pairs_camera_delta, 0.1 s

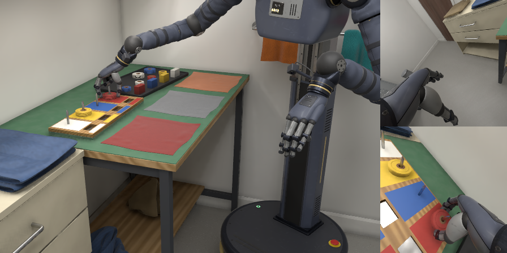R -323 -130 1783, 0 93 38, -100 1 -1, 50, tips 16 13 124, 24 79 125, 6 79 126, -10 43 56, -22 42 51. L 279 45 1166, 0 93 38, 71 -27 65, 96, tips 15 12 123, 21 -106 124, 4 -106 125, -13 -107 122, -28 -104 102. Base. Camera 596, 0 -93 -38

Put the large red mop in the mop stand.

R: position x=+0 y=+0 z=+0 grip=+3 thumb thumb_x=+0 thumb_y=-2 thumb_z=+0 index index_x=+0 index_y=+2 index_z=+0 middle middle_x=+0 middle_y=+2 middle_z=+0 ring ring_x=+0 ring_y=+0 ring_z=+0 little little_x=+1 little_y=-1 little_z=+1 | L: position x=+0 y=+0 z=+0
